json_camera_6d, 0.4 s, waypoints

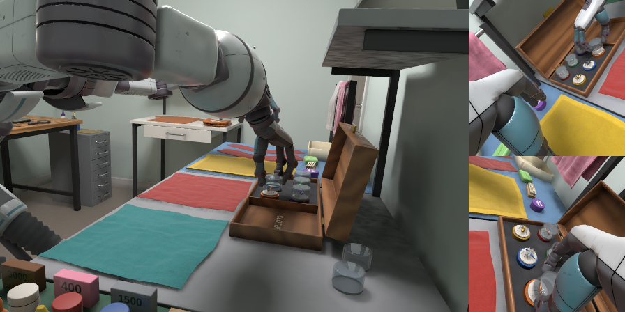R 101 58 885, -6 97 22, 79 -9 61, 41, tips 21 26 153, 30 85 155, 5 88 155. L 80 -132 1218, -5 97 22, -74 -19 65, 119, tips 22 14 152, 30 -130 154, 6 -130 154. Camera 1096, 6 -97 -22
{"right": {"position": [0.101, 0.058, 0.885], "rotation": [-0.611, -0.207, 0.764, 0.789, -0.091, 0.607], "gripper": 0.041, "thumb": [0.021, 0.026, 0.153], "index": [0.030, 0.085, 0.155], "middle": [0.005, 0.088, 0.155]}, "left": {"position": [0.080, -0.132, 1.218], "rotation": [-0.675, 0.125, -0.727, -0.735, -0.187, 0.651], "gripper": 0.119, "thumb": [0.022, 0.014, 0.152], "index": [0.030, -0.130, 0.154], "middle": [0.006, -0.130, 0.154]}}

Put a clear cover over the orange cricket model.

{"right": {"position": [0.098, 0.062, 0.891], "rotation": [-0.612, -0.207, 0.764, 0.789, -0.092, 0.607], "gripper": 0.027, "thumb": [0.021, 0.034, 0.152], "index": [0.030, 0.081, 0.154], "middle": [0.006, 0.084, 0.154]}, "left": {"position": [0.080, -0.132, 1.217], "rotation": [-0.672, 0.126, -0.730, -0.739, -0.182, 0.649], "gripper": 0.119, "thumb": [0.022, 0.014, 0.152], "index": [0.030, -0.130, 0.154], "middle": [0.006, -0.130, 0.154]}}
